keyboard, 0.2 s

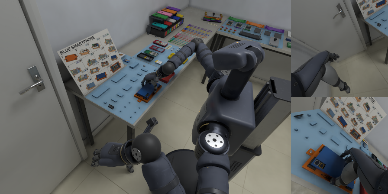R 73 767 881, 0 100 1, -85 0 53, 53, tips 16 1 124, 15 94 125, 6 45 63, -10 43 56, -22 41 51. L -64 581 274, 0 100 0, 93 0 -37, 96, tips 15 12 123, 21 -106 124, 4 -106 125, -13 -107 122, -28 -104 102. Base. Camera 800, 5 69 72, 100 -7 0

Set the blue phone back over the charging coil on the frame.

R> r4 z4 thumb 0 -1 0 index 0 2 0
